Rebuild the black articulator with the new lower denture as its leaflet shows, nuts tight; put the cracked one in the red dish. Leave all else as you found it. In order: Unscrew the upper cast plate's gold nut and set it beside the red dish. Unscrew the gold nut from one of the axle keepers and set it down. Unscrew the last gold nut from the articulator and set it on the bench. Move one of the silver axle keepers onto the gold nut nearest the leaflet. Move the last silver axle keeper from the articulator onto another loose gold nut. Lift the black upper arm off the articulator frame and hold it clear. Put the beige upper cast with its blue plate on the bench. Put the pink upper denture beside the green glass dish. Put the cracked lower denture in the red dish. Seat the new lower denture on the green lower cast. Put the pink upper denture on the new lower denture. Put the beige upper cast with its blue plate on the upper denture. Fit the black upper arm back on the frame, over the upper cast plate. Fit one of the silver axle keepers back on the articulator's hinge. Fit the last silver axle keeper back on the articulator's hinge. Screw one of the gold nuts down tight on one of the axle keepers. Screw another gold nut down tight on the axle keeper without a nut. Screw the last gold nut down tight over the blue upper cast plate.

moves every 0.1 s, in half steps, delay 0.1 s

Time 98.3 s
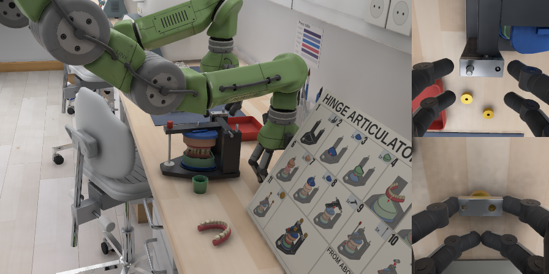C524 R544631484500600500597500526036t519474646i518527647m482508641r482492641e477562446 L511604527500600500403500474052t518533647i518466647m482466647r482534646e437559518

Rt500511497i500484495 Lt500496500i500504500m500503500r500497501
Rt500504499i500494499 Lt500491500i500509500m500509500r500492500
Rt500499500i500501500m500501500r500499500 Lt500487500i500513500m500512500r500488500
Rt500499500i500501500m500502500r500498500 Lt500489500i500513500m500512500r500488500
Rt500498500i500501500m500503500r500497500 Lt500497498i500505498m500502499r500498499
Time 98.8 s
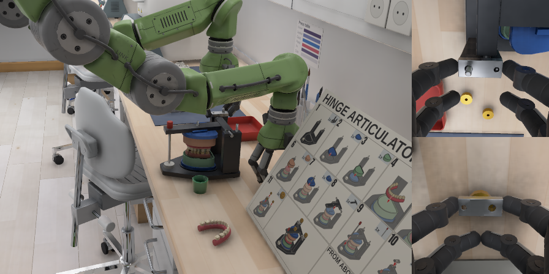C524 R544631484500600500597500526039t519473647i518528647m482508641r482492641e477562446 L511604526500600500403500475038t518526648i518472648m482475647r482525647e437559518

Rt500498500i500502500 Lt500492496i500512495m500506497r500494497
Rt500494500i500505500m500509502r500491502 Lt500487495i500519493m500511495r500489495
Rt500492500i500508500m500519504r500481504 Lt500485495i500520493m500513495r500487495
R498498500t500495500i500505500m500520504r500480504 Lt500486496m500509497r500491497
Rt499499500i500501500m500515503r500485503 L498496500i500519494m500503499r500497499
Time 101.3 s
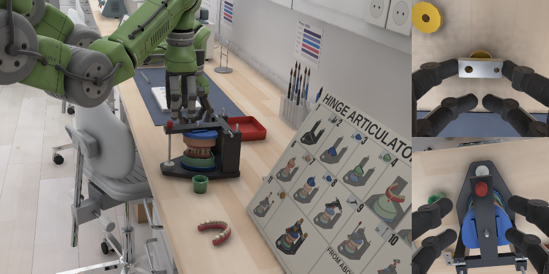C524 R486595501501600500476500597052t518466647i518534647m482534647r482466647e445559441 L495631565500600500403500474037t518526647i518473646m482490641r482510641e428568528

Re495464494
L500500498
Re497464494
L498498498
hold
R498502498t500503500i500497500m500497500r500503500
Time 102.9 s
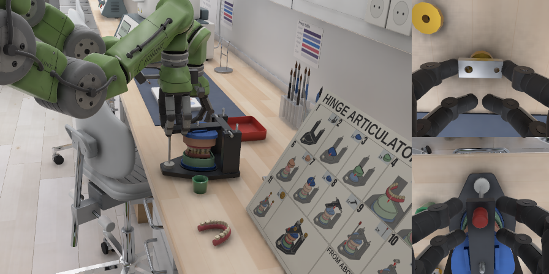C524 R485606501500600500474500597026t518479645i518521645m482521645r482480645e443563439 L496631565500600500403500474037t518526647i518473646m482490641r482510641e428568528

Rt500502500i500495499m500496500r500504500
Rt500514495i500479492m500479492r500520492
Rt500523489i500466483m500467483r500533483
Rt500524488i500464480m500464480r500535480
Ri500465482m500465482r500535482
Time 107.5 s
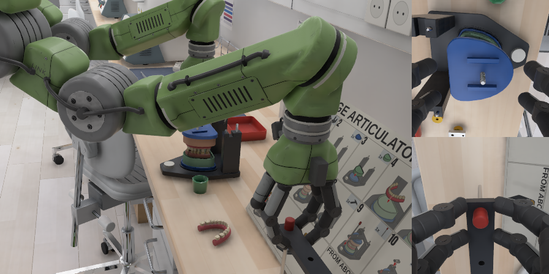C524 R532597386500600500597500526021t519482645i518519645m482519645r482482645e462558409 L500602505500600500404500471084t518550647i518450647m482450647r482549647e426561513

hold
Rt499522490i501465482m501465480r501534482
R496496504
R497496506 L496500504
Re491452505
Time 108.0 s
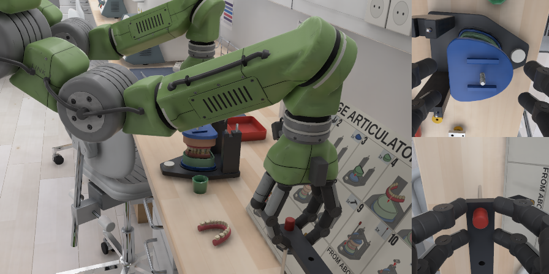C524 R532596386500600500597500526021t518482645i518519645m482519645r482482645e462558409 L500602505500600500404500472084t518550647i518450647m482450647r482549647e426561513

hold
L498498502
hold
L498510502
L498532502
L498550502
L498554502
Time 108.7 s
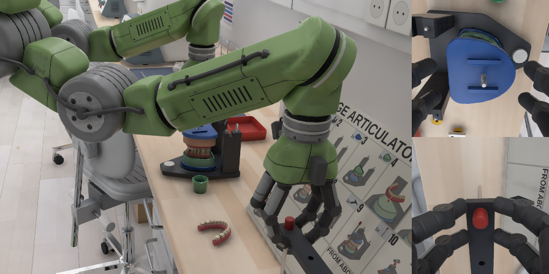C524 R532596387500600500597500526021t518482645i518519645m482519645r482482645e462558409 L500606505500600500404500472084t518550647i518450647m482450647r482549647e426564513

L498540500
L496520500
hold
hold
hold
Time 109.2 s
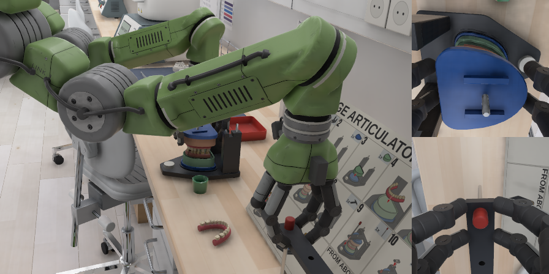C524 R532596387500600500597500526021t518482645i518519645m482519645r482482645e462558409 L500613505500600500404500472084t518550647i518450647m482450647r482549647e425567513

Lt500495500i500504500m500505500r500495500
Lt500489500i500510500m500511500r500489500
Lt500489500i500511500m500512500r500488500
Lt500492500i500511500m500512500r500488500
Li500505500m500505500r500495500
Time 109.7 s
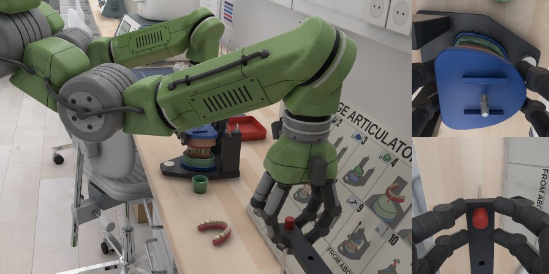C524 R532597387500600500597500526021t518482645i518519645m482519645r482482645e462558409 L500613505500600500404500472064t518539647i518460647m482460647r482539647e425567513

Lt500499500m500503500r500497500
Lt500493498i500510498m500511498r500489498
Lt500487498i500519497m500519497r500481497
L498492502t500486498i500522496m500522496r500478496
L498480502t500487498i500521496m500522496
L493462507
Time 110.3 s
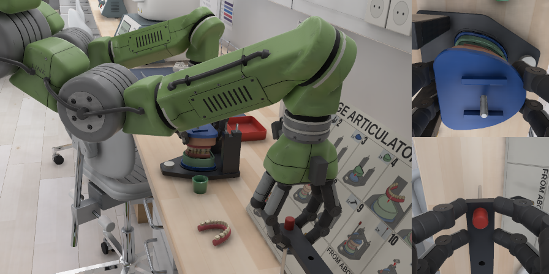C524 R532597387500600500597500526021t518482645i518519645m482519645r482482645e462558409 L500612505500600500404500472060t519537646i518461647m482462647r482537646e425566513

L484438516
L464444536500502500500
L441484563
L432528588
L444550605500502502500
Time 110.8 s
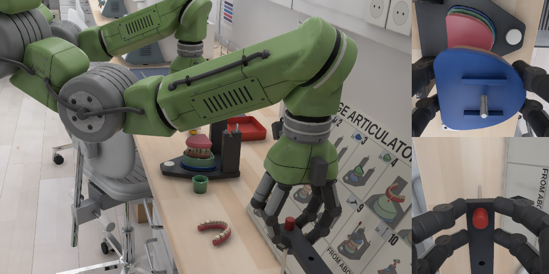C524 R532596386500600500597500526021t518482645i518519645m482519645r482482645e462558409 L490605517501600500404501473060t519537646i518461647m482462647r482537646e416564515

R498496502498500500500 L464564609
L484576605
L493582583502502500500
L498582551e498518504
L497570525
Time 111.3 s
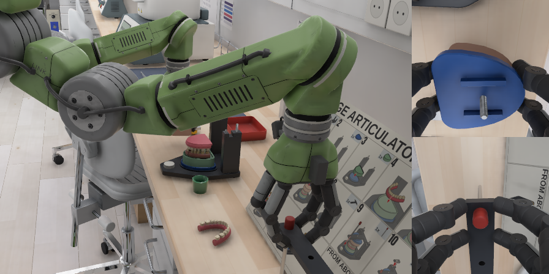C524 R532596387500600500597500526021t518482645i518519645m482519645r482482645e463558409 L486625539499600499403499474060t519537646i518462647m482462647r482537647e412570518

Rt501521491m500464479 L497546508
L496526502
L498514500
L496514500
hold
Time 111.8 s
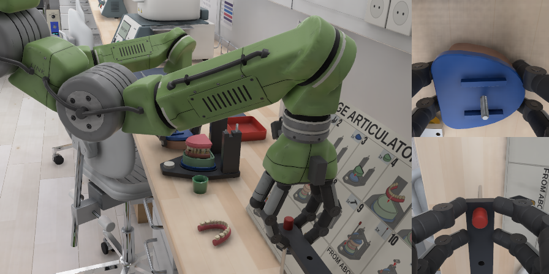C524 R532596386500600500597500526021t519481645i518519645m482519645r482481645e463558409 L486631540501600501403501474060t519538647i518462647m482463646r482537646e412572517

hold
hold
hold
hold
L496508502t499493499i500511499m500511499r500488499
Lt500499500i500501500m500501500r500499500
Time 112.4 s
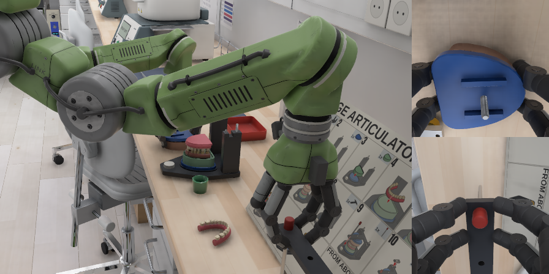C524 R532596386500600500597500526021t519481645i518519645m482519645r482481645e463558409 L486632540500600501403501474060t519538647i518462647m482463646r482537646e412572517

Lt500501500i500499500m500499500r500501500
Lt500501500i500499500m500499500r500501500
Lt500502500i500498500m500499500r500502500
L496500500t500502500i500498500m500498500r500502500
L496488500t499508500i500492500m500492500r500508500
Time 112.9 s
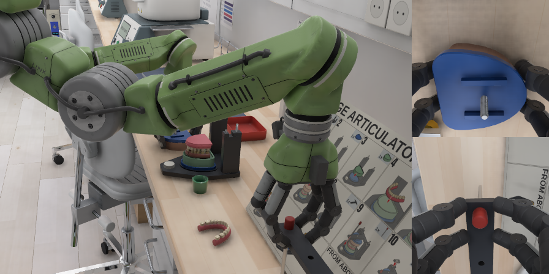C524 R532596387500600500597500526021t519481645i518519645m482519645r482481645e463558409 L486633540500600500403500474066t519541647i518459647m482460646r482540646e412572517

L498472500t499510500i500490500m500490500r500510500
L500446498t499507500i500493500
L499424492500504500500m500496500
L499410474500520500500
L501412456500542500500
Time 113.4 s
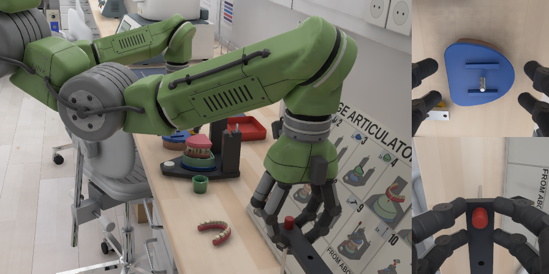C524 R532596387500600500597500526021t519481645i518519645m482519645r482481645e463558409 L486618538501600501402501479083t518550647i518451647m482451646r482550646e412568517

L502432433498572502500
L507454419498596502500
L518468413500608502500
R498496500 L533474418500608500500
L548476424498610500500
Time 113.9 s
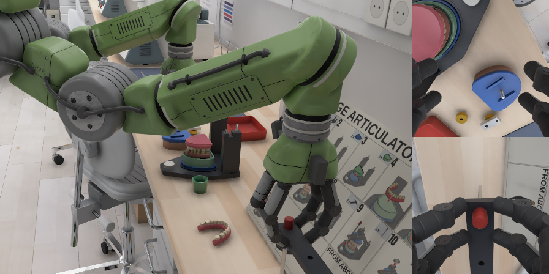C524 R532596387500600500597500526021t519481645i518519645m482519645r482481645e463558409 L490606518500600501418500557083t518550647i518451647m482451646r482550646e415561515

L555480433498606500500
Re500502500 L548492448498590500500e549470488
L536504462498570500500
Ri501466483m501465480r501535481 L518506480498540498500
hold
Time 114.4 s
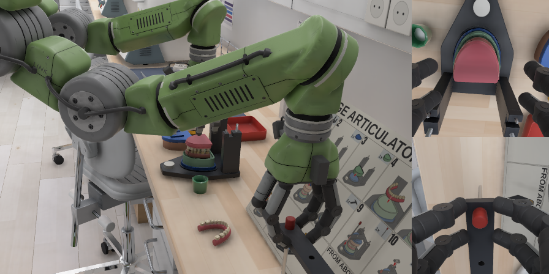C524 R532596386500600500597500526021t519481645i518519645m482519645r482481645e463558409 L501605506499600500474500597083t518550647i518451647m482451646r482550646e426556513

L496498502500502498500
hold
hold
hold
L498514500498496500500t500496500i500502500m500503500r500496500e502518500
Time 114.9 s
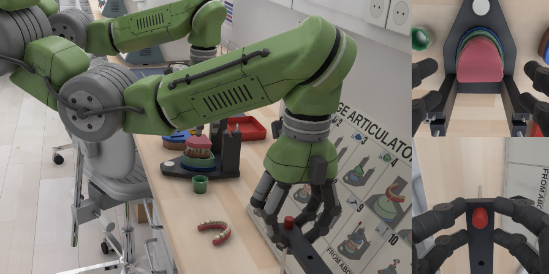C524 R532596386500600500597500526021t519481645i518519645m482519645r482481645e463558409 L501604506500600500475500597083t518550647i518451647m482451646r482550646e425556513

L496530500498494500500t500495500i500504500m500505501r500495501e500526500
L496540500500494500500t500491500i500511500m500512500r500489500e496524500
L496538500t500501500i500501500m500502500r500498500
L496536500500498498500t500496500i500508500m500508500r500492500
L498528500t500503500i500497500m500495500r500504500
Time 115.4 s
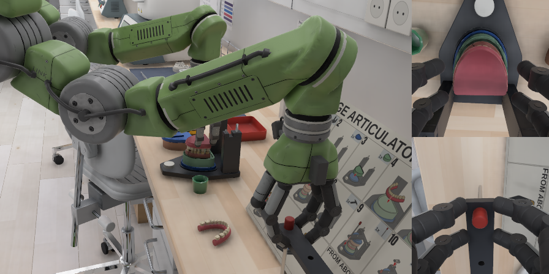C524 R532596386500600500597500526021t519481645i518519645m482519645r482481645e463559409 L501614505500600500471500596072t518545647i518457647m482458647r482542647e425561513

L496516500i500497500m500496500
L496506502
L498500502500500500500
hold
hold
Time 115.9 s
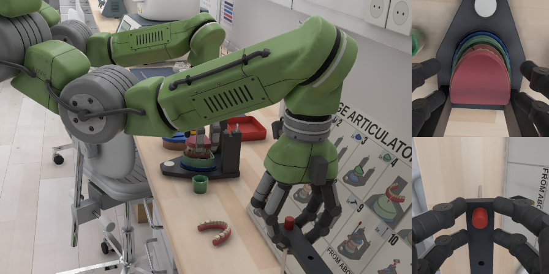C524 R532596386500600500597500526021t519481645i518519645m482519645r482481645e463559409 L501616505500600500471500596076t518546647i518454647m482455647r482546647e425562513

Rt499522491i501466483m501465480r501535481 Lt500498500i500503500m500503500r500497500
Ri501466483m501465480r501535481 Lt500492500i500508500m500509500r500491500
Ri501466483m501465480r501535481 Lt500488500i500512500m500512500r500488500
Rt500522490i501467483m501465480r501535481 Lt500488500i500512500m500512500r500488500
Ri501467483m501465480r501535481 Li500507500m500501500r500499500
Lt500500499i500502499m500506499r500494499
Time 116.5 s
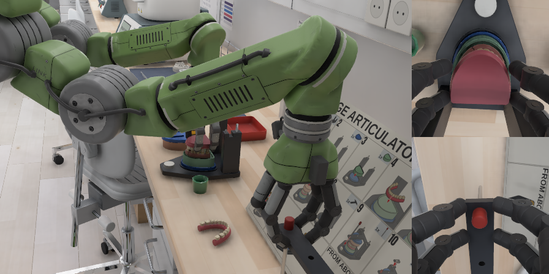C524 R532596386500600500597500526021t518481645i518518645m482519645r482481645e463559409 L501616505500600500471500596050t518533647i518467647m482461647r482539647e424562513

Lt500498499i500506498m500512498r500488498
Lt500495498i500509497m500516497r500484497
L496496500i500508498m500515498r500485498
L496488500i500507499
L498476496r500485498
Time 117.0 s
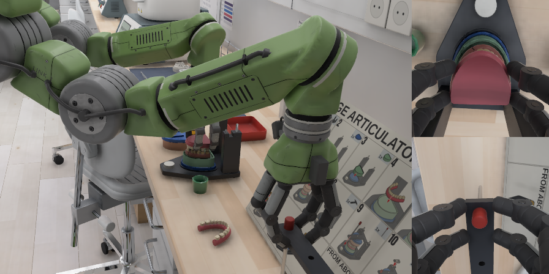C524 R532596386500600500597500526021t518481645i518518645m482519645r482481645e463559409 L501615505500600500471500596047t518532646i518469645m482462646r482539647e424562513

L501470474500508500500
L504472445500518500500
L508490415500520500500
L514508394500518500500
L521522385500528500500
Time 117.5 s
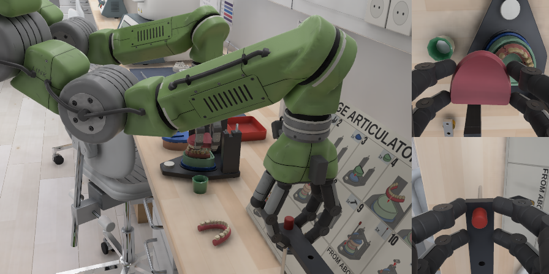C524 R532596387500600500597500526021t518481645i518518645m482519645r482481645e463559409 L503612489500600501483499599047t518532646i518469646m482462646r482539646e429560508

L534528393498542500500
L557542421498566500500
L577554453498584498500
L566560480496576498500t500497500
L543558493496556498500
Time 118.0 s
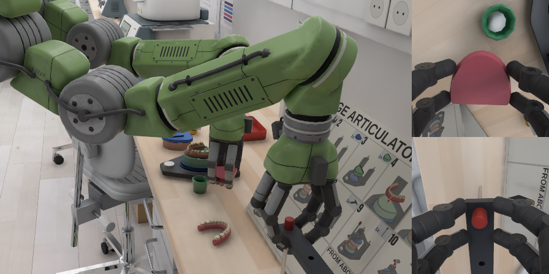C524 R532596386500600500597500526021t518481645i518518645m482519645r482481645e463559409 L518623471498600501538500592047t518532646i518469646m482462646r482539647e446557498

L518546502498530496500
L504528504t500496499
L496518504
L496512502
L498506502
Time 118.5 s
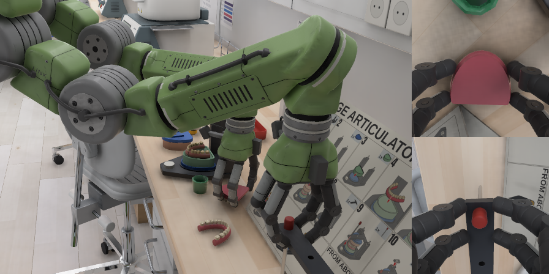C524 R532596386500600500597500526021t518481645i518518645m482519645r482481645e463559409 L520631471500600500550500587047t518532646i518469646m482462646r482539647e448559498

L500502502
hold
hold
hold
Lt500497499i500505499m500511498r500488498
Lt500499500i500502500m500504500r500496500
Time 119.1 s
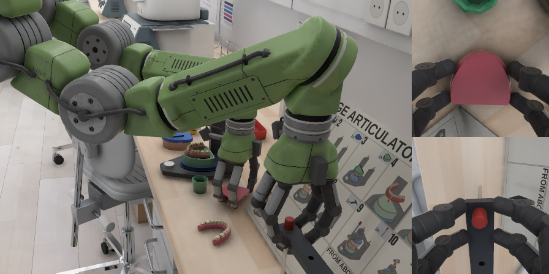C524 R532596386500600500597500526021t518481645i518518645m482519645r482481645e463559409 L520632471500600500550500587047t518532646i518469646m482462646r482539646e448559498

Lt500501500i500499500m500499500r500501500
Lt500501500i500499500m500499500r500501500
Lt500502500i500498500m500498500r500502500
Lt500503500i500497500m500498500r500502500
L498486502t500507500i500493500m500494500r500505500
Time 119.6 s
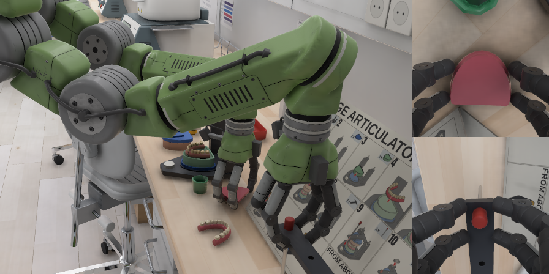C524 R532596386500600500597500526021t518481645i518518645m482519645r482481645e463559409 L520632471500600500550500587052t518535646i518467646m482459646r482541647e448559498

L492472503500498500500t500511500i500488500m500492500r500508500
L468454506500486500500t500509501m500495500r500505500
Re502502500 L439442511500472500500m500499500r500501500e445502516
L404446519500458500500
L385456529500452500500i500498501
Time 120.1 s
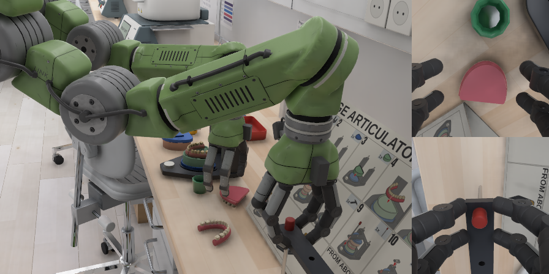C524 R532596386500600500597500526021t518481645i518518645m482519645r482481645e463559409 L510621473501600500534500594075t518546647i518455646m482454647r482547647e437560502

L394462558500450502500
L428460591500450502500
L479464613500450504500
L520470619500450504500
L536476605500458502500
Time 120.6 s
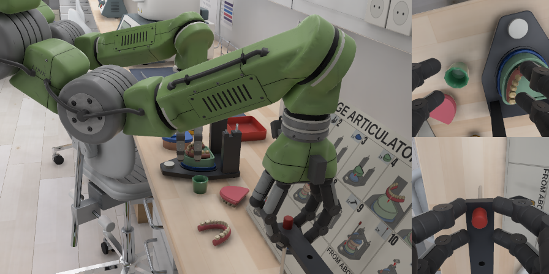C524 R532596387500600500597500526021t518481645i518518645m482519645r482481645e463559409 L496612495501600499490501600076t518546647i518454647m482454647r482546647e422561511

L531482581502468502500
L515488547502482502500
L502494518
hold
hold
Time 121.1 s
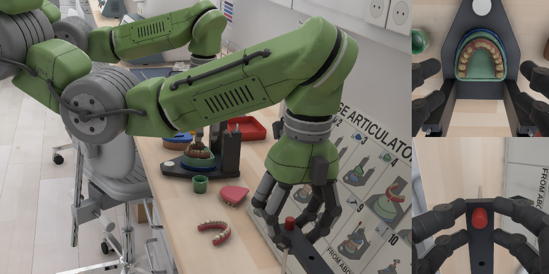C524 R532596386500600500597500526021t518481645i518518645m482519645r482481645e463559409 L501609506500600500476500597076t518546647i518454647m482454647r482546647e425560513

hold
hold
L498524502500498498500
L498548502
L498556502500498500500
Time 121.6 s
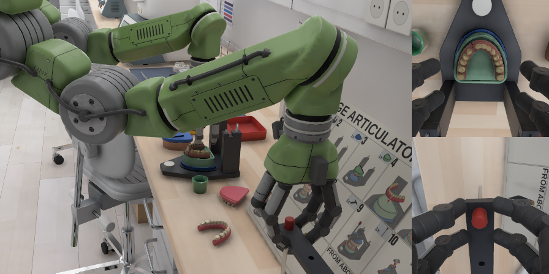C524 R532596386500600500597500526021t518481645i518518645m482519645r482481645e463559409 L501614506500600500475500597076t518546647i518454647m482454647r482546647e425562513

L498544500500498500500
L496528500
hold
hold
hold
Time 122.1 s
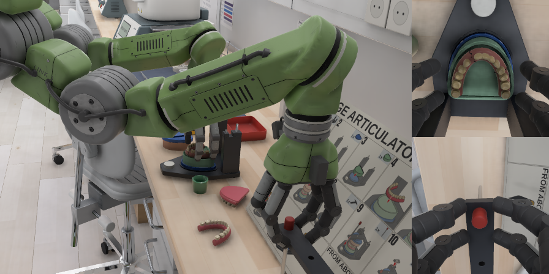C524 R532596386500600500597500526021t518481645i518518645m482519645r482481645e463559409 L501621506500600500474500597076t518546647i518454647m482454647r482546647e424565513

Lt500495500i500505500m500506500r500494500
Lt500489500i500511500m500511500r500489500
Lt500489500i500511500m500512500r500488500
Lt500488500i500512500m500512500r500488500
Lt500499500i500501500m500502500r500498500
Lt500499499i500504499m500507499r500493499
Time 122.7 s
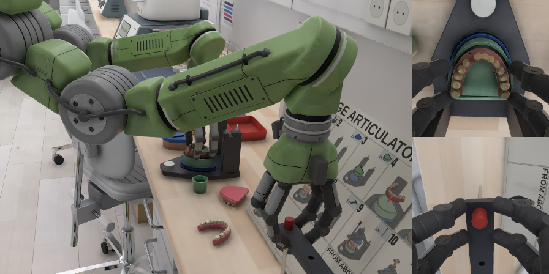C524 R532596386500600500597500526021t518481645i518518645m482519645r482481645e463559409 L501620506500600500474500597050t518532647i518466647m482462647r482538647e424565513

Lt500496498i500508498m500513498r500487498
Lt500493498i500510497m500515497r500485497
Lt500495499i500508498
Li500506499
L498492502i500505499
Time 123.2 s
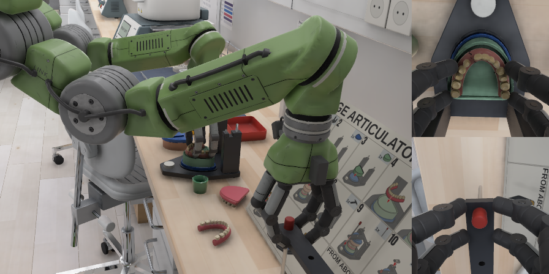C524 R532596386500600500597500526021t518481645i518518645m482519645r482481645e463559409 L501621506500600500474500597044t518530646i518471645m482463647r482537647e424565513

L498480502
L492472519
L484470550500500498500
L471476584502500496500
Rt501523489i500468484r500535480 L464486607502500496500
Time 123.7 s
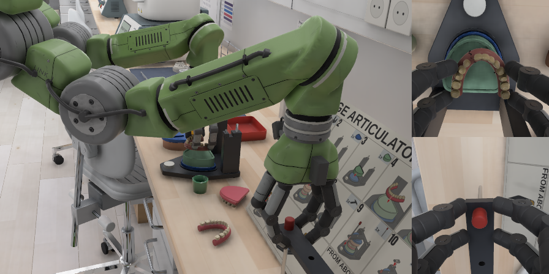C524 R532596386500600500597500526021t518481645i518518645m482519645r482481645e463559409 L499615512501600500474500597044t518530646i518470645m482463646r482537647e421563515

L461494619
L460498625502500498500
L472498624502500496500
L494498623504500496500
L531498609504500496500
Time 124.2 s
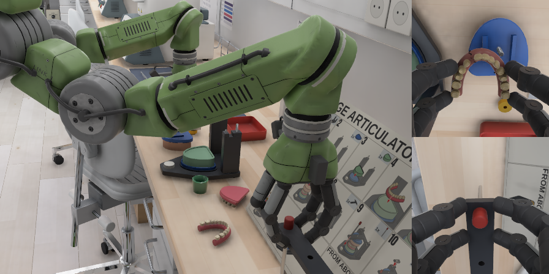C524 R532596387500600500597500526021t518481645i518519645m482519645r482481645e463559409 L491614542505600500474501597044t518530646i518470645m482463646r482537647e417563520

L574500584
L605498558504500496500
L621496539
L624496528503500494500
L624498524
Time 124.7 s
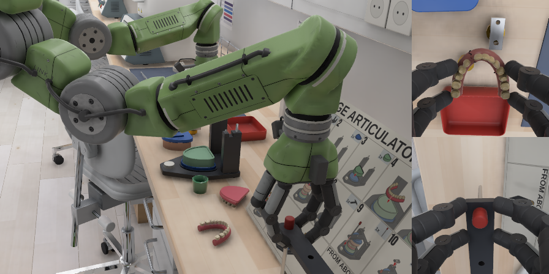C524 R532596387500600500597500526021t518481645i518519645m482519645r482481645e463559409 L514614560507600501474500597044t518530646i518470645m482463646r482537647e441558530

L609504520501500494500
L584510515501500494500
L551512508
hold
L504500500
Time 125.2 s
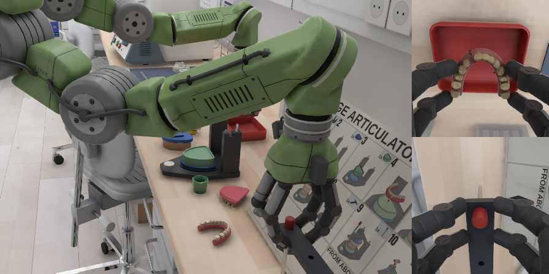C524 R532596387500600500597500526021t518481645i518519645m482519645r482481645e463559409 L535617564509600502475500597044t518530646i518470645m482463646r482537647e457551535

L498498498
hold
L498498500500500498500
L500502500e502512500
L502518502e506512501
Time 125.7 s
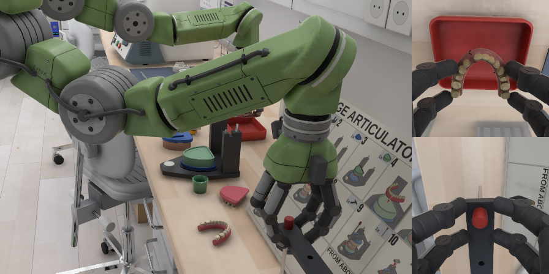C524 R532596386500600500597500526021t518481645i518519645m482519645r482481645e463559409 L536617564510599502475500597044t518530646i518470645m482463646r482537647e456553535

L506534501500498500500e512506503
L504538502e512498503
L500538500
L498536500
L496534500
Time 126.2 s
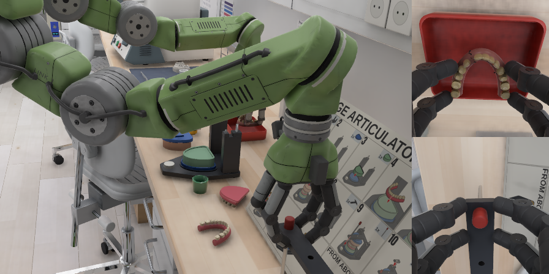C524 R532596387500600500597500526021t518481645i518519645m482519645r482481645e463560409 L537626564510599502474500596044t518530646i518470645m482463646r482537647e459554536

L496520500
hold
hold
hold
hold
hold
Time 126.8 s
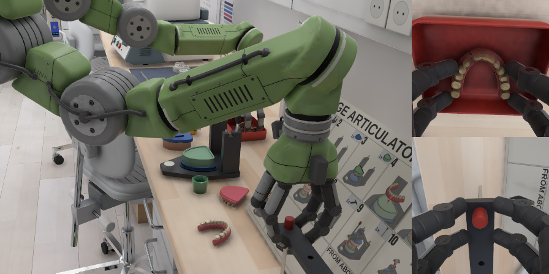C524 R532596387500600500597500526021t518481645i518519645m482519645r482481645e463560409 L537629564510599502474500596044t518530646i518470645m482463646r482537647e459555536

hold
L498498498
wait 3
L496498500500498500500t500498500i500502500m500507499r500493499
Lt500499500i500501500m500501500r500499500
Lt500501500i500499500m500499500r500501500
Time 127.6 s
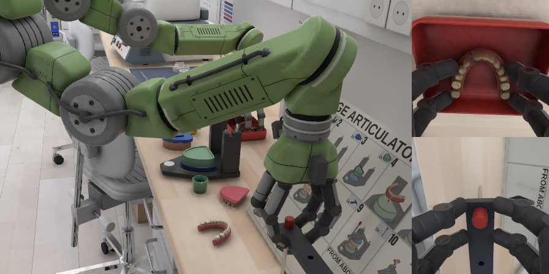C524 R532596387500600500597500526021t518481645i518519645m482519645r482481645e463560409 L537629564510599503473500596045t518531646i518470646m482462647r482538647e459555536

Lt500502500i500498500m500499500r500502500
Lt500503500i500498500m500498500r500502500
Lt500503500i500497500m500497500r500503500
Lt500507500i500492500m500495500r500505500
L498496500t500507501i500492501m500497500r500503500
L498486500m500499500r500500499
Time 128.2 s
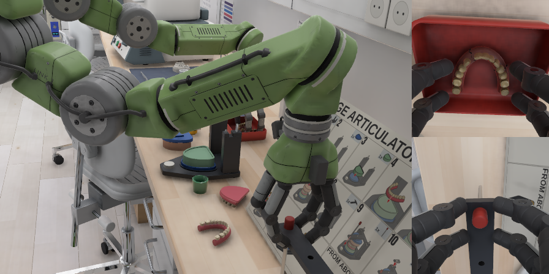C524 R532596387500600500597500526021t518481645i518519645m482519645r482481645e463560409 L537629564510599503473500596060t518538646i518463646m482458647r482543647e459555536

L498474500m500501500r500498500
L496464500i500498500
L496456496500502500500
L493446475502510500500m500501500
L490438445502520502500
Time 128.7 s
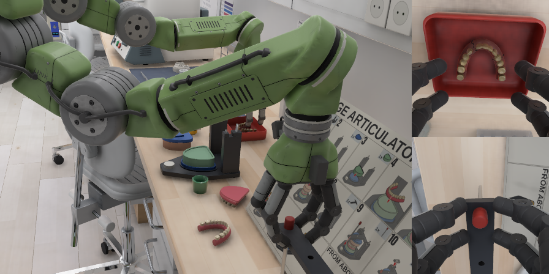C524 R532596387500600500597500526021t518481645i518519645m482519645r482481645e463560409 L537620562511599503475500597066t518541647i518459647m482458647r482541647e457554534

L484434415502530502500
L480434394502536504500
L478438382502540504500
L480442379502544504500
L478450378503548506500
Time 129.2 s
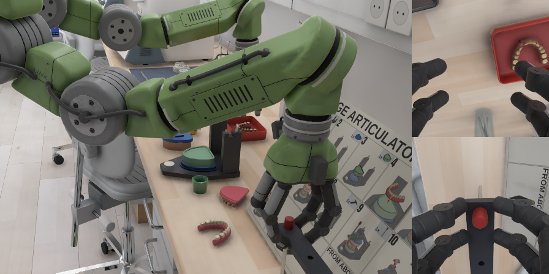C524 R532596386500600500597500526021t518481645i518519645m482519645r482481645e463560409 L532604536510599503507496600066t518541647i518459647m482459647r482541647e450554522

L476456376503552506500
L473464372503560506500
L471476372503570506500
L469492371505582506500
L467510371505590506500
